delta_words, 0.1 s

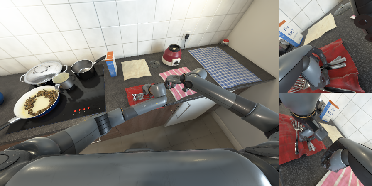R 209 548 431, -6 100 5, -74 -8 67, 0, tips 16 43 123, 24 53 125, 6 52 125, -13 51 121. L 72 618 423, 0 100 1, 49 1 -87, 4, tips 17 -32 107, 25 -61 108, 6 -44 68, -13 -42 60. Base. Head -2 55. Camera 1520, 0 82 57, 100 0 0

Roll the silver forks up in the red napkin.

R right 0 open 1t500501499i500497499m500498499r500500500 L down 1 close 3t501497499i500503499m500500500r500499499 B500500500
